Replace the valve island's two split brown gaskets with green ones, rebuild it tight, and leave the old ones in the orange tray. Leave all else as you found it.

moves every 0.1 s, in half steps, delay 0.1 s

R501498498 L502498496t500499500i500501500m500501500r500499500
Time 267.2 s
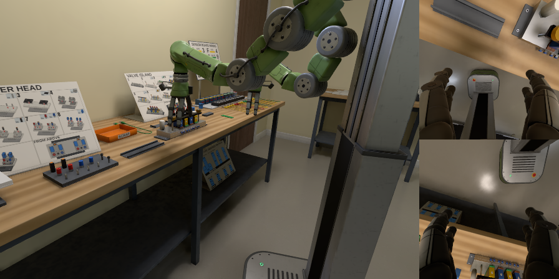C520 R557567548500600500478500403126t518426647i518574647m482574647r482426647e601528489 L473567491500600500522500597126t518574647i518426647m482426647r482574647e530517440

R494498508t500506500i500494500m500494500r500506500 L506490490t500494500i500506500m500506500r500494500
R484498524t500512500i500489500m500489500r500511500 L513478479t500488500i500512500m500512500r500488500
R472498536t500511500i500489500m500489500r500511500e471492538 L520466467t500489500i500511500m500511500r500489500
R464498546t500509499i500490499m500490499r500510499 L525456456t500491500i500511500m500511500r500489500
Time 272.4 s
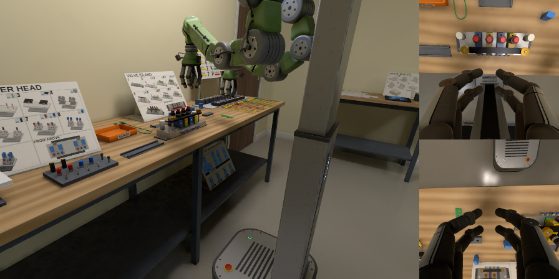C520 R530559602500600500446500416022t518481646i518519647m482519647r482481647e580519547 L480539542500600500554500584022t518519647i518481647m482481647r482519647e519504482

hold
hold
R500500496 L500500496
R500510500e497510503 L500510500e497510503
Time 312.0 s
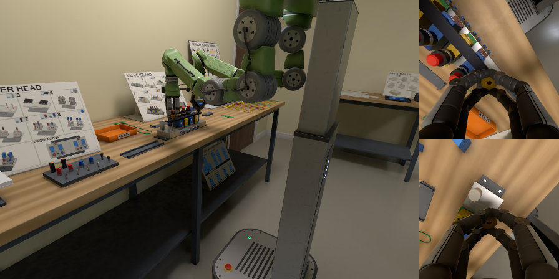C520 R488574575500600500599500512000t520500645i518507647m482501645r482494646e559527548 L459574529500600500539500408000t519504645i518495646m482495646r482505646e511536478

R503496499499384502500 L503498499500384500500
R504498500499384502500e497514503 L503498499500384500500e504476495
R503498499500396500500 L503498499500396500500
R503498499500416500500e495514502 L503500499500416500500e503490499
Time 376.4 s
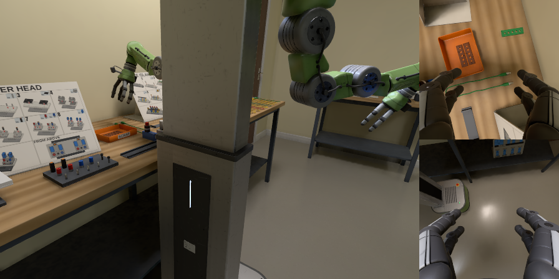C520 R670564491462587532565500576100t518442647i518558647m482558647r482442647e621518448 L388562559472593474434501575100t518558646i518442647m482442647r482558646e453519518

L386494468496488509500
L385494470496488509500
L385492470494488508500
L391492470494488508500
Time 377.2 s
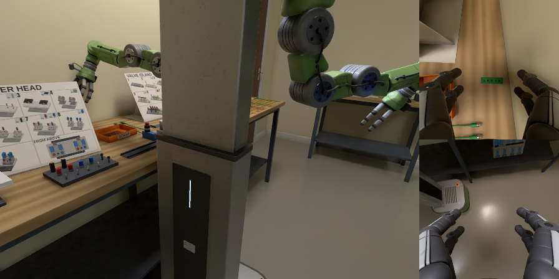C520 R670563491462587532565500576100t518442647i518558647m482558647r482442647e621518448 L339560544471587461422502562100t518558646i518442647m482442647r482558646e422507526

hold
L500498500
hold
hold
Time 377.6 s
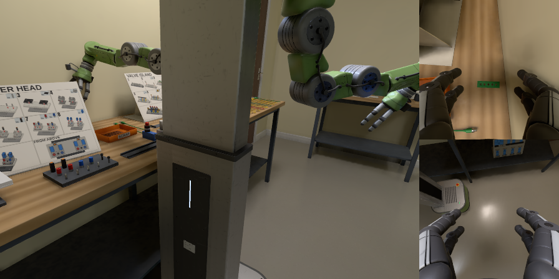C520 R670564491462587532565500576100t518442647i518558647m482558647r482442647e621518448 L337560544469586460421501562100t518558646i518442647m482442647r482558646e420506526

hold
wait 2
L503498499
hold
hold
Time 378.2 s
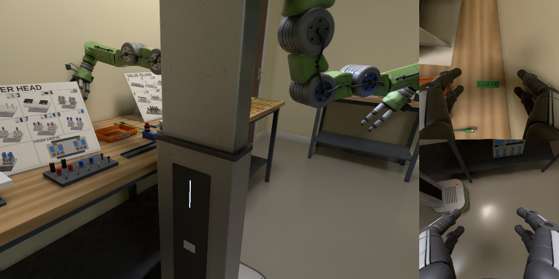C520 R670563491462587532565500576100t518442647i518558647m482558647r482442647e621518448 L337560544469587460421500562100t518558646i518442647m482442647r482558646e420507526

hold
R501504498 L501504498
R501514498 L501514498
R502530496e500536500 L502530496e500548500
R500546496e500552500 L500544496e501564498
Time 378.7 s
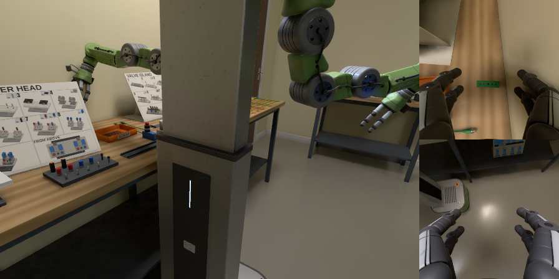C520 R670565491462587532565500576100t518442647i518558647m482558647r482442647e621519448 L337562544469587460421500562100t518558646i518442647m482442647r482558646e420507527

R499550497e500552500 L502550496e500558500
R501546498e500548500 L499544497e500548500
R501548498e500548500 L499546497e500548500
R502546496e500546500 L499544497e500546500
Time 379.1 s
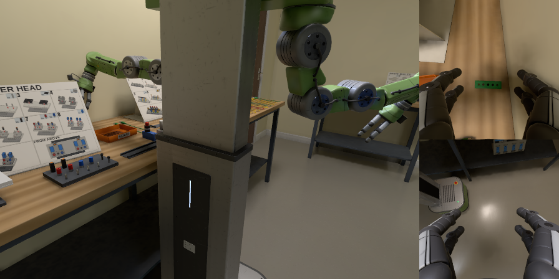C520 R670576491462587532565500576100t518442647i518558647m482558647r482442647e621530448 L337574544469587460421500562100t518558646i518442647m482442647r482558646e420520526

R500544496e500544500 L501542498e500544500
R501538498e500538500 L501536498e503540499
R501526498e502528501 L502524496e500534500
Re500514500 Le500518500
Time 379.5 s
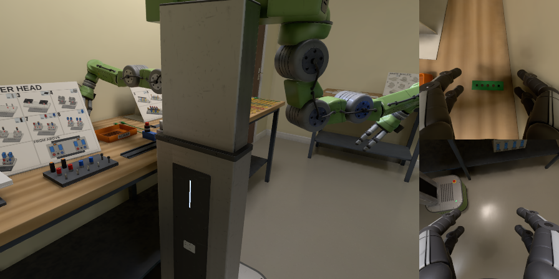C520 R670585491462587532565500576100t518442647i518558647m482558647r482442647e621540448 L337582544469587460421500562100t518558646i518442647m482442647r482558646e420529527

hold
hold
hold
hold
L503516499
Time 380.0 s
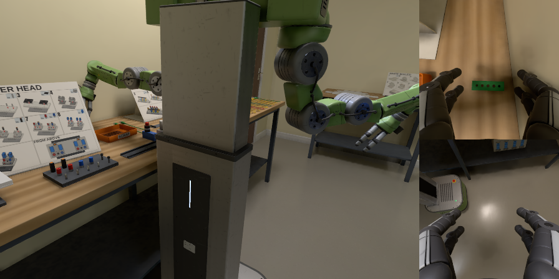C520 R670586491462587532565500576100t518442647i518558647m482558647r482442647e621541448 L337583544469587460421500562100t518558646i518442647m482442647r482558646e420532526

L505534498500502500500
L506548496
L503550497
L503540497
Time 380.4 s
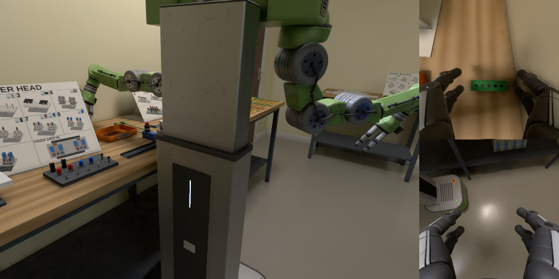C520 R670586491462587532565500576100t518442647i518558647m482558647r482442647e621541448 L337588544469586460422501562100t518558646i518442647m482442647r482558646e421535526

L501524498502500501500
L501510498
hold
Lt500496500i500503500m500502500r500496500
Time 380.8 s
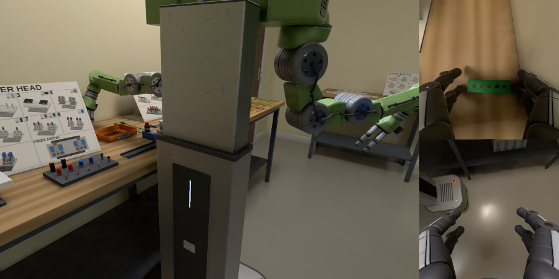C520 R670586491462587532565500576100t518442647i518558647m482558647r482442647e621541448 L338595544469587461422500562100t518558646i518442647m482442647r482558646e421538526

Lt500491500i500508500m500507500r500491500
Lt500488500i500512500m500511500r500487500
Li500512500m500511500r500488500
Lt500495500i500505500m500512500r500499500
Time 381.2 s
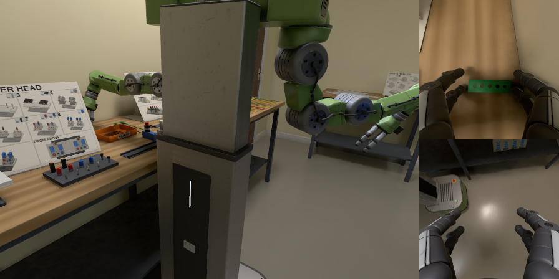C520 R670586491462587532565500576100t518442647i518558647m482558647r482442647e621541448 L338595544469587461422500562088t518552646i518447647m482445647r482552646e421538526

Lt500496500i500505500m500501500
Lt500506500m500503500r500496500
Lt500502500i500510499m500509500r500487500
Lt500498500i500511499m500513500r500484500
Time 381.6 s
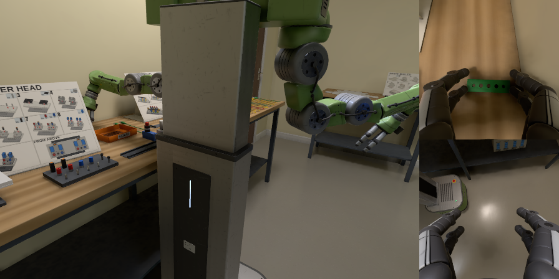C520 R670586491462587532565500576100t518442647i518558647m482558647r482442647e621541448 L338595544469587461422500562072t518545646i518457647m482451646r482548646e421538526

Lt500493500i500510499m500515499r500485499
Lt500494500i500508499m500513499r500486499
Lt500498500i500491501m500504500r500500501
Lr500500501
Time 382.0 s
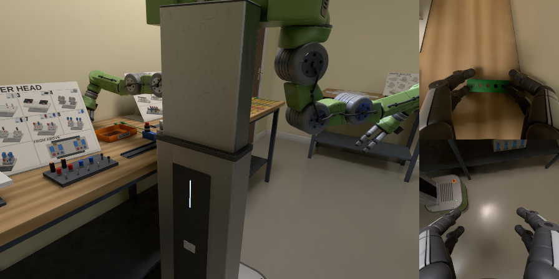C520 R670586491462587532565500576100t518442647i518558647m482558647r482442647e621541448 L338595544469587461422500562057t518542646i518469645m482455646r482542646e421538526

Lm500505500r500499500
Lm500505500r500499500
Lm500506500
Lr500499500
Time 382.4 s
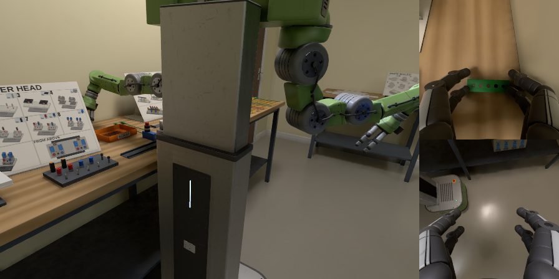C520 R670586491462587532565500576100t518442647i518558647m482558647r482442647e621541448 L338595544469587461422500563068t518542646i518458647m482455646r482543647e421538526

Lm500507501
R498490499 L499496497
R498474499e500476500 L499480497m500508500r500498500e500476500
R499458497e500460500 L498462499e500456500
R502448496e500448500 L499446497e500448500
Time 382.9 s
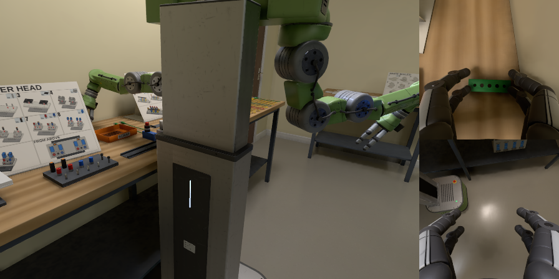C520 R670582491462587532565500576100t518442647i518558647m482558647r482442647e621539448 L338592544469587461422500562068t518542646i518458647m482458647r482545647e421537526

R502444496e500444500 L502440496r500495499e500450500
R502446496e500446500 L502440496r500494499e500450500
R501452498e500452500 L501450498r500493499e500452500
R499456497e500456500 L501456498r500492500e500456500
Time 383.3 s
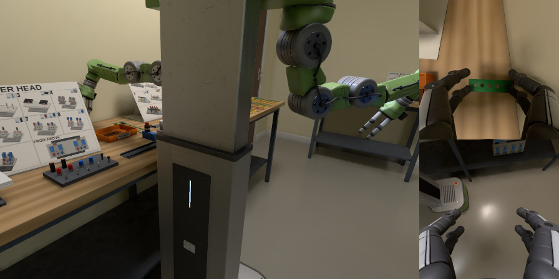C520 R670571491462587532565500576100t518442647i518558647m482558647r482442647e621527448 L338580544469587461422500562068t518542646i518458647m482458647r482545646e421525526

R499458497e500460500 L501458498m500506499r500492500e500458500
R501470498e500470500 L501468498r500491500e500462500
R501486498e502486501 Le500478500
Lr500491500
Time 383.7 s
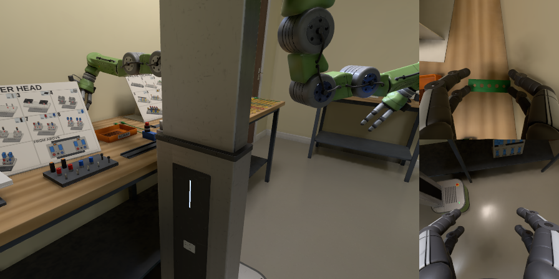C520 R670563491462587532565500576100t518442647i518558647m482558647r482442647e621519448 L338573544469587461422500562068t518542646i518458647m482457647r482544646e421516526

Lm500508500r500491500
hold
Lr500490499
L502496496m500509499
L519494497r500490499
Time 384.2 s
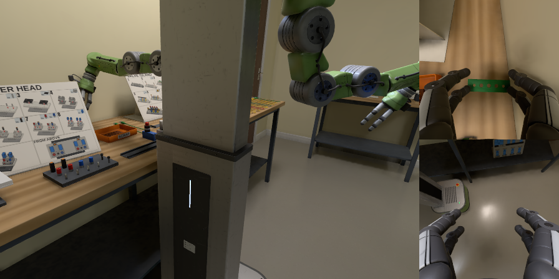C520 R670563491462587532565500576100t518442647i518558647m482558647r482442647e621518448 L338573544469587461422500562068t518542646i518458647m482456647r482544647e421515526

L541492500501498498500m500510499
R502500496 L572488504503496499500r500490499
L597482506503494497500m500511499r500489499
L612480507502494496500
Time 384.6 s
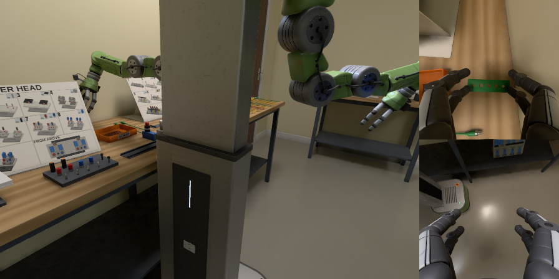C520 R670563491462587532565500576100t518442647i518558647m482558647r482442647e621518448 L346571545469587462421499562068t518542646i518458647m482456647r482543647e428520524

L618480514502496494500m500512499
L617482520505496493500
L617484527505498493500r500488499
L614486532503500493500m500513498
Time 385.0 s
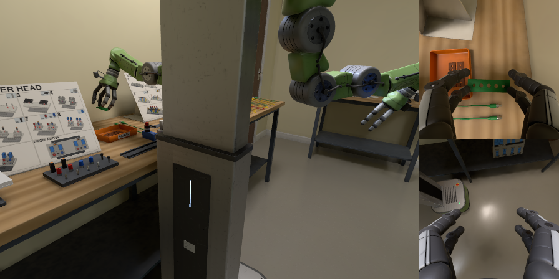C520 R670563491462587532565500576100t518442647i518558647m482558647r482442647e621518448 L371567548472589464420499560068t518542646i518458647m482456647r482543647e444525520

L613488540504502491500
L609488550506504492500
L604490558508508490500m500514498r500487498
L597492568509512489500
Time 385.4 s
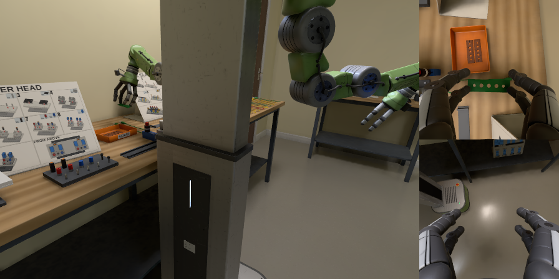C520 R670563491462587532565500576100t518442647i518558647m482558647r482442647e621518448 L395565557475592469421499561068t518542646i518458647m482456646r482544647e457525518

L592494575509514489500
L591496579509512489500m500514499r500486499
L592498577509510489500m500515499r500485499
L596498572511504489500e523488527
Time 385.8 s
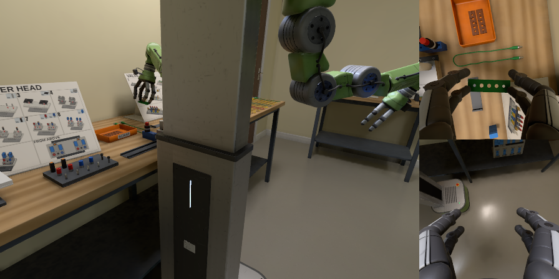C520 R670563491462587532565500576100t518442647i518558647m482558647r482442647e621518448 L415563573478595477427500568068t518542646i518458647m482457646r482544646e464523522

L601498565511496489500e526486526
L604496556511488489500r500484498e527488524
L608496549511482489500m500516498e528490520
L611498541510474491500r500483498e530492517
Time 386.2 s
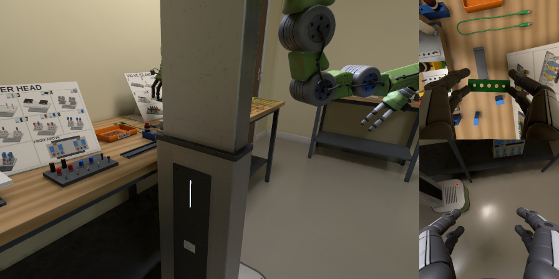C520 R670563491462587532565500576100t518442647i518558647m482558647r482442647e621518448 L437563588485597483426500567068t518542646i518458647m482457647r482544647e469520527

L613498536510470491500e533494514
Re502502501 L615496530511464494500e536494508
L617494525511460494500m500517498r500482498e537498505
L619494517509458495500e538504503
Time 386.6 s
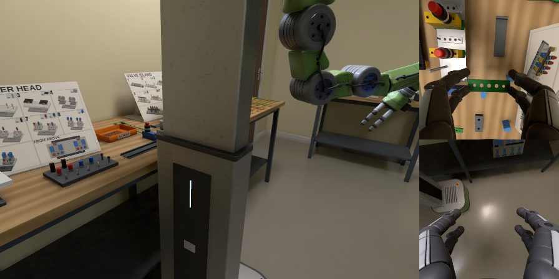C520 R670563491462587532565500576100t518442647i518558647m482558647r482442647e621518448 L461563596493599488413500549068t518542646i518458647m482457647r482544647e477519529

L618494508506456496500e540504503
L619494499503454497500m500518498r500481498e540500502
L618494492501454498500e540496502
L617494483496454498500
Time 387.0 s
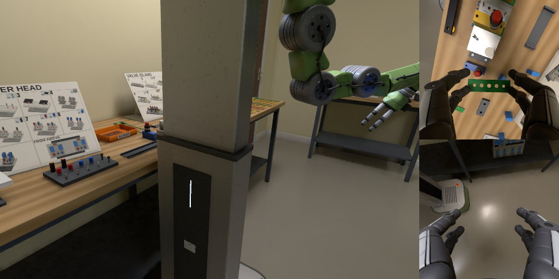C520 R670563491462587532565500576100t518442647i518558647m482558647r482442647e621518448 L484562599497600491403499523068t518542646i518458647m482457647r482544647e485519530

L617492475493452497500r500480497
L615492468491452496500m500519498
L611492462486454497500
L607492456485454494500r500479497
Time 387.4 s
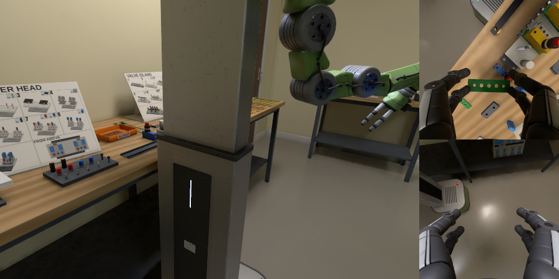C520 R670563491462587532565500576100t518442647i518558647m482558647r482442647e621518448 L513561594502599487401500483068t518542646i518458647m482456647r482544647e494518530

L605492450484454491500m500520498
L604490443480454490500
L601490440479454487500m500521497r500479497
L598492436481456483500
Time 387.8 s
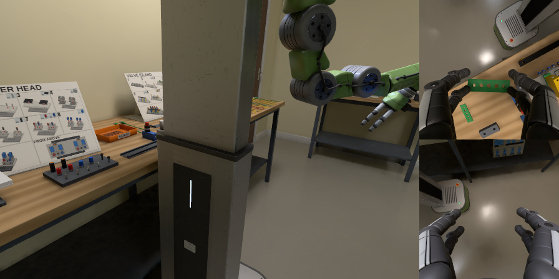C520 R670563491462587532565500576100t518442647i518558647m482558647r482442647e621518448 L534559585510597479411500455068t518542646i518458647m482456647r482543647e501515528

L596492436481456483500r500478497e514540477
L591492438483458482500m500522497
L583492441486462481500e508558475
L562492454489470485500
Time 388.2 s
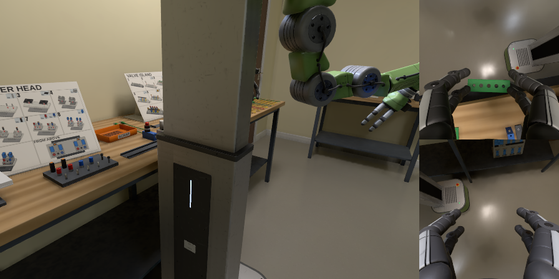C520 R670563491462587532565500576100t518442647i518558647m482558647r482442647e621518448 L559557570530591472433500426068t518542646i518458647m482456647r482543647e504523523

L541494469492480488500m500523496r500477496
L517496485497490492500
L502500494
Lm500524496
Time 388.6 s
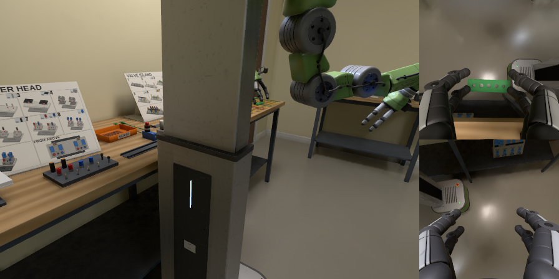C520 R670563491462587532565500576100t518442647i518558647m482558647r482442647e621518448 L570556563541587473445500416068t518542646i518458647m482456647r482543647e505531520

L496498498498500499500r500476496
hold
Lm500525495
hold
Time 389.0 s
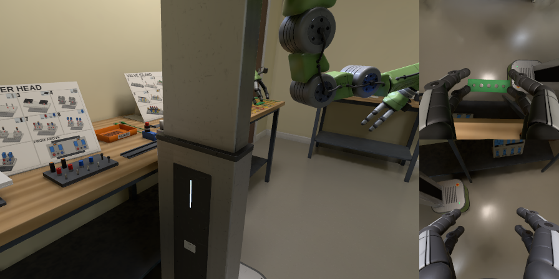C520 R670563491462587532565500576100t518442647i518558647m482558647r482442647e621518448 L570556563542587473446500416068t518542646i518458647m482456647r482543647e505531520

Lr500475496
L496500500m500526495
L495500502
Lr500474496
hold
L496498498m500527494
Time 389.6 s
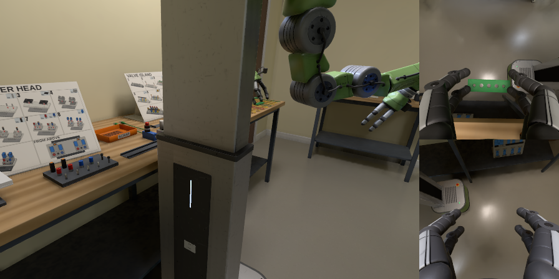C520 R670563491462587532565500576100t518442647i518558647m482558647r482442647e621518448 L569556563542586472446500416068t518542646i518458647m482457647r482544647e505531520

Lr500473495
B500500501
B501498505
Lm500527494r500472495 B502495512
B503493519
Lm500528494 B503490526
